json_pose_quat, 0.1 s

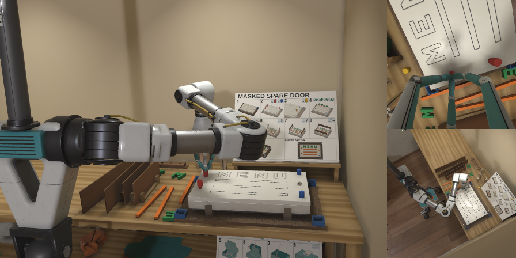R 536 -352 112, 0 0 -100, -65 76 0, 1, tips 0 -7 199, 6 3 199, -6 4 199. Base. Camera -780 -635 609, 94 23 -25, 22 -97 -6
{"arm": {"position": [0.536, -0.352, 0.112], "rotation": [0.000, 0.345, -0.938, 0.001], "gripper": 0.001, "thumb": [0.000, -0.007, 0.199], "index": [0.006, 0.003, 0.199], "middle": [-0.006, 0.004, 0.199]}, "base": [0.000, 0.000, 0.000]}

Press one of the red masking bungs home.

{"arm": {"position": [0.535, -0.352, 0.097], "gripper": 0.000, "thumb": [0.000, -0.006, 0.199], "index": [0.005, 0.003, 0.199], "middle": [-0.005, 0.003, 0.199]}}
